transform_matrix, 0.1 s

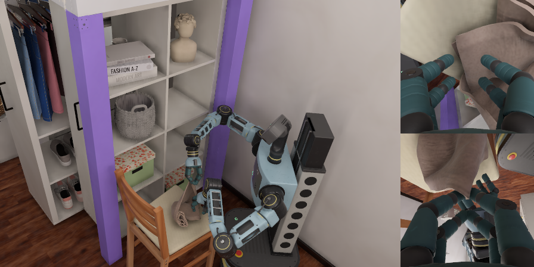R 425 -32 633, -14 58 -81, -96 -28 -4, 0, tips 18 -8 132, 19 7 132, -19 5 132, -19 -5 132. L 386 50 522, 22 -13 -97, 97 -5 23, 35, tips 19 26 131, 19 -25 131, -19 -25 131, -19 25 131. Camera 480 1270 1955, -3 -79 -61, -100 -2 9
right matrix: 0.252 -0.958 -0.137 0.425 -0.766 -0.284 0.576 -0.032 -0.591 -0.040 -0.806 0.633; gripper: 0.000; thumb: 0.018 -0.008 0.132; index: 0.019 0.007 0.132; middle: -0.019 0.005 0.132; ring: -0.019 -0.005 0.132
left matrix: 0.080 0.972 0.220 0.386 0.990 -0.052 -0.132 0.050 -0.117 0.228 -0.967 0.522; gripper: 0.035; thumb: 0.019 0.026 0.131; index: 0.019 -0.025 0.131; middle: -0.019 -0.025 0.131; ring: -0.019 0.025 0.131

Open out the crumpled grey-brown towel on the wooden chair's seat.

right matrix: 0.251 -0.958 -0.137 0.425 -0.767 -0.283 0.576 -0.032 -0.591 -0.040 -0.806 0.633; thumb: 0.018 0.018 0.116; index: 0.019 -0.030 0.105; middle: -0.019 -0.030 0.105; ring: -0.019 0.030 0.105
left matrix: 0.197 0.913 0.357 0.385 0.969 -0.127 -0.211 0.048 -0.147 0.388 -0.910 0.511; thumb: 0.019 0.025 0.131; index: 0.019 -0.026 0.132; middle: -0.019 -0.026 0.132; ring: -0.019 0.026 0.132
